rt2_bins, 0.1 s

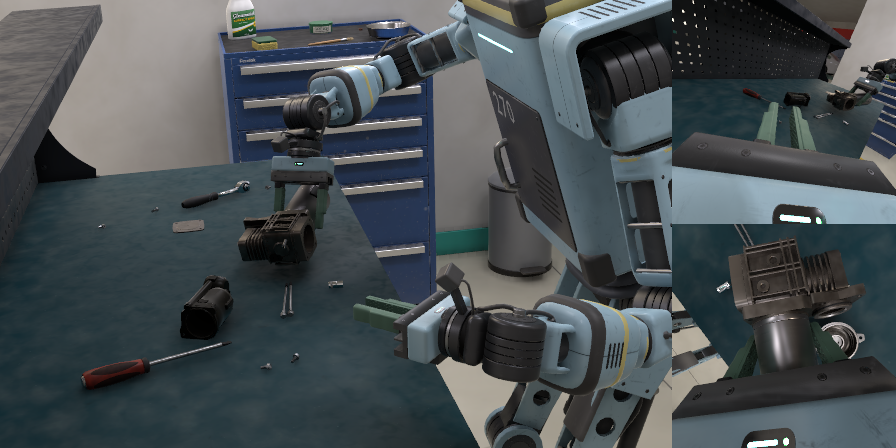R 432 -273 77, 18 41 -90, 90 -43 -1, 69. L 403 309 156, 71 -70 1, -70 -71 0, 18. Base. Camera 593 1445 697, -13 -93 -34, -99 15 -5

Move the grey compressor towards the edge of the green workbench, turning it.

0 113 125 128 128 128 141 117 128 128 128 128 128 128 213 128 128 128
